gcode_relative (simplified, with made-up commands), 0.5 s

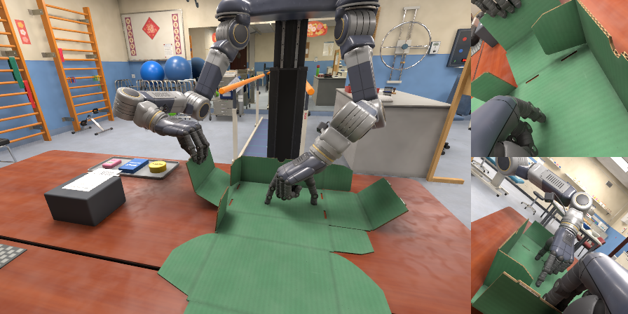R 477 -207 819, 1 41 -91, 0 91 41, 0, tips 15 38 124, 21 50 125, 5 51 124, -13 50 123, -29 52 110. L 502 40 728, 1 1 -100, -18 98 1, 71, tips 15 11 122, 16 -106 123, 6 -44 74, -10 -40 66, -22 -39 60. Base. Camera 1011 24 1052, -90 -22 -38, -24 97 -2

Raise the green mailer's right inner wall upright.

T1 G91 G1 X0.9 Y50.6 Z28.9 A-14.7 B0.2 C0.0 S0.0
T1 M100 (index) 0.1 0.9 0.6
T1 M100 (middle) -0.1 1.1 -0.4
T1 M100 (little) 1.8 -1.8 -0.9
T2 G91 G1 X0.0 Y0.0 Z0.0 A0.0 B0.0 C0.0 S55.5
T2 M100 (thumb) 1.0 0.2 0.6
